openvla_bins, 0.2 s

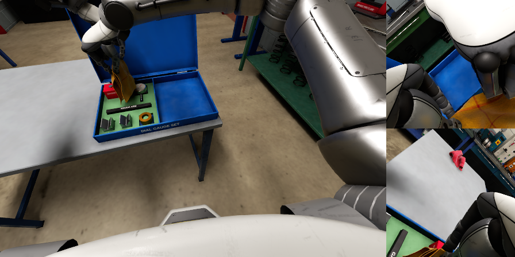R -270 -193 478, -7 44 90, -99 4 -10, 0, tips 16 37 135, 18 53 135, 7 49 67, -12 47 60. L -278 -269 534, -6 60 80, -99 4 -10, 0, tips 18 -46 133, 17 -62 135, 7 -48 68, -11 -47 60. Base. Head -8 54. Camera 1270, 0 -59 -81

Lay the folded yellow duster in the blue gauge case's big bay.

149 139 139 128 110 116 0 128 128 128 128 128 128 128 128 128 128 128 128 140 139 139 128 108 115 0 128 128 128 128 128 128 128 128 128 128 128 128 128 128 128 128 128
